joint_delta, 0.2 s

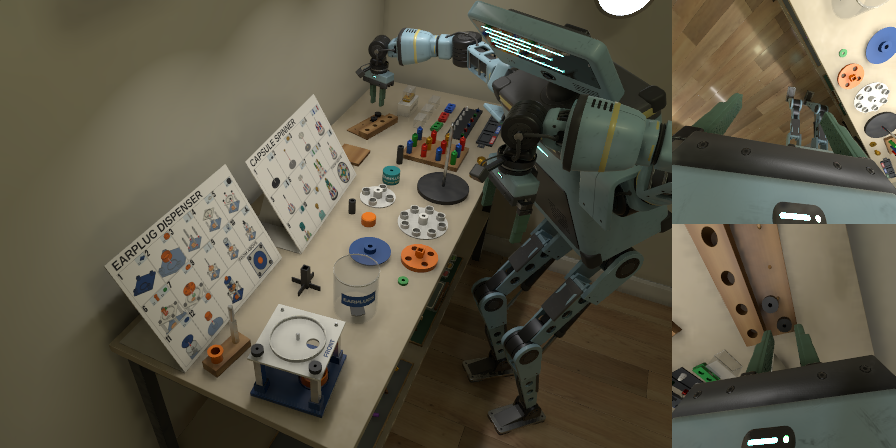R joints 135 95 -117 62 -87 82 -66, 299 -777 73, -1 1 -100, 53 -85 -1, 30. L joints 11 134 36 113 134 -85 41, 398 291 356, 0 -1 -100, 0 -100 1, 110. Torso joints 408. Base. Camera 937 1053 1048, -20 -75 -63, -97 25 1

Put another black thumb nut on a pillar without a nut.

R487491486483515479485500 B500500500
